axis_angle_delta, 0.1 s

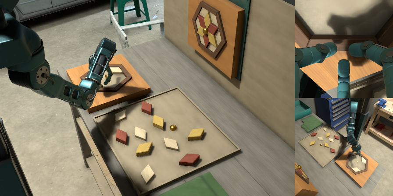R 401 345 76, 0 1 -100, 51 -86 -1, 20, tips 0 -20 150, 15 9 150, -15 9 150. Base. Camera 43 -1060 1098, 31 72 -62, 90 -43 -6

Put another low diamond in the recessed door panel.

position: 0.0 0.0 0.0; rotation: 0.62 -0.79 0.02 0.1; gripper: 3.0; thumb: 0.0 -0.3 0.2; index: 0.5 0.3 0.3; middle: -0.6 0.3 0.3
base: 0.0 0.0 0.0
